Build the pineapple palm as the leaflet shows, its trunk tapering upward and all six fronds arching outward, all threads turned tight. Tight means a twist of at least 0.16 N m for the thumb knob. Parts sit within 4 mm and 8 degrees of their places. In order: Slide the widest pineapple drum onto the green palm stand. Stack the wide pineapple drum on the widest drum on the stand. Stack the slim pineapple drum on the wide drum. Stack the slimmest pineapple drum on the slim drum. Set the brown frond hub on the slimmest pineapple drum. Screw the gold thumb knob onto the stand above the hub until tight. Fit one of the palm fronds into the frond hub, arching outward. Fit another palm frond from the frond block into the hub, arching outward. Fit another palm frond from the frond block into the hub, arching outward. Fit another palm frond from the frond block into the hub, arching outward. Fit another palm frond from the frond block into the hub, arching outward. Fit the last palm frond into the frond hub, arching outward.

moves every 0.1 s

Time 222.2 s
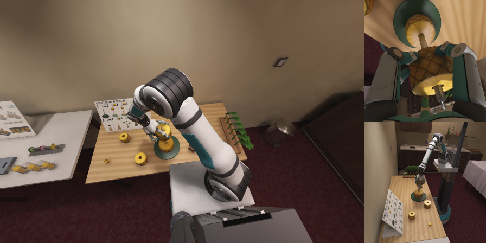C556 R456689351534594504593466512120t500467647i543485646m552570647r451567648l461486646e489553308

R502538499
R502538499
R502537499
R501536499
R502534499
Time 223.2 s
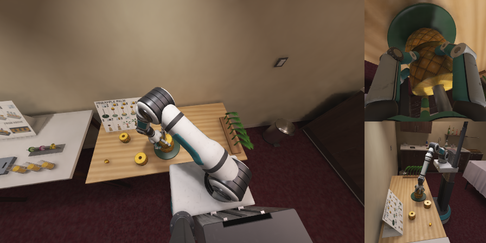C556 R457723351534594504593466512119t500467646i543484646m552570647r450567648l461486646e477576317

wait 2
R502499499t500506498i488506497m494492503r508489503l510506497
R502498499t500499500i500499500m500499500r501500500l501500500
Ri501499500m501500500r500501500l499500500
Rt500499500
Ri500501500m500501501r500501501l500501500
Rt500500499i501500500l499501500
Rt500496500i505499500m501504499r498504499l495500500
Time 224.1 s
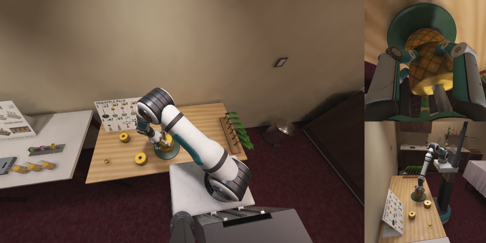C556 R457723351534594504593466512127t500464647i545483647m555573646r448570648l458484647e477576317

Rt500487499i513498499m503507495r495508495l487498499
Rt500479499i516497499m506511492r493511492l479495499
Rt500479500i514497500m507510492r492511492l482495500
Rt500480500i511497500m506509492r493510491l486496500
Rt500482500i510497500m506509493r493510492l490497500
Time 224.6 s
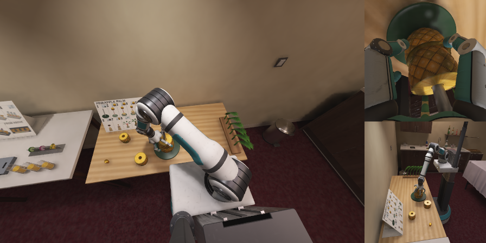C556 R457723351534594504593465512158t500436647i564479647m562585637r439584638l436479647e477576317

Rt500484500i510497500m507510493r493511492l490497500
R501491500t500487500i511497500m507509493r493510492l490497500
R500481499t500489500i511497500l489497500
R496474499t500489500i511496500l489496500
R492472498t500489500i511496500r498502498l489496500
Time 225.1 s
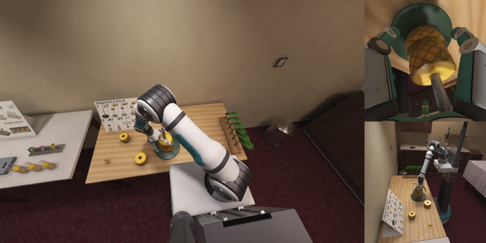C556 R455714351534594505593465512158t500415647i581474647m569595629r432594630l419474647e479571315

R486472497i507498499
R481474497
R478477497
R477479496
R475481496
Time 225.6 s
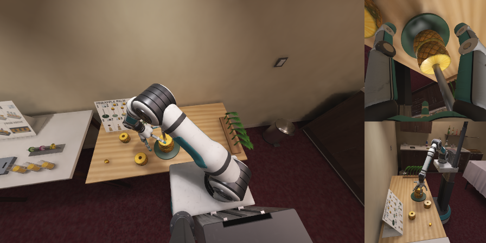C556 R443702350534594505593465513158t500409647i586472646m570595629r431595629l414472647e479566310

R475481496t500496497i504498498r501499500l497499497
R474480495500497501500t500497498m497496503r503496504l497499498
R472479493500492501500i503499499m495493505r505494505l497499498
R472479488499485502500m493491507r506492506
R472479483499478502500m493491507r507491507
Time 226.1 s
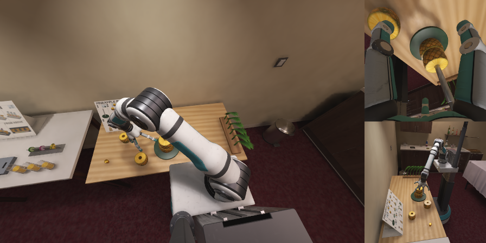C556 R428691345531595509590467529158t500406645i590471644m564588635r437587635l411471645e476565304

R474483479498475503500m493491508r506491507
R478489477498474503500m494492507r506492507
R483496476498474502500m497495504r503496504
R486503475497474502500t500497498m496495504r503496503
R488509474497474502500t500500499i496501501m498497502l503501501
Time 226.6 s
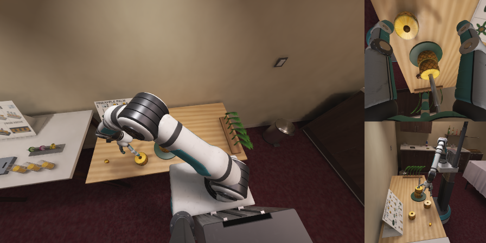C556 R416689333520596518566473570158t500405644i590471645m557578643r443579643l411471644e475560295

R490516472497474502500t500498499i500500499m499499501l500500499
R492524471497474503500t500500501i499500500m499498501r501498501l501501500
R495532472498474503500t500504501i494502502m495493503r504494503l506502502
R497537474498478502500t500509503i487504505m491488505r508489505l513504505
R499539479498483502500t500501501i502499500m500501500r500500501l498499500
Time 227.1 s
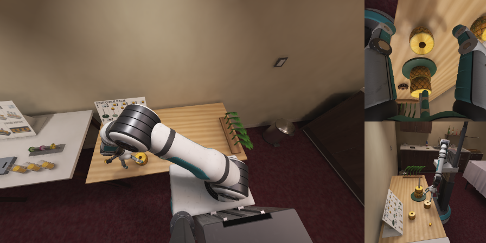C556 R412706319508598521528478593158t500410646i581474648m551570647r449571647l419474647e470564289

R500537487499489502500t500497499i507498498r497504499l493498498
R501534494
R501532498
R502532499m501501499
R502527499
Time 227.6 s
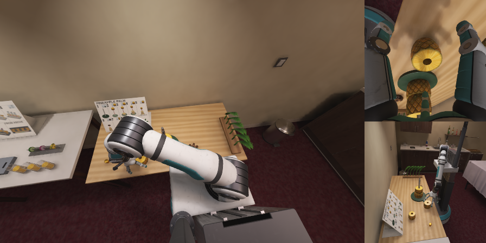C556 R412725316506598520522479595158t500406644i589471645m555576645r444576645l410471645e463576289

R502520500500499500500
R501511500
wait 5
R501499500
hold
hold
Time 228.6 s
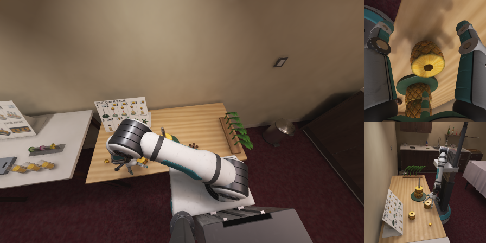C556 R412729316505598520521479595158t500406644i589471645m555576644r444576645l410471645e461581290

R504507499500500501500
R507514497
R506519497
R503519499500500501500
R502518500
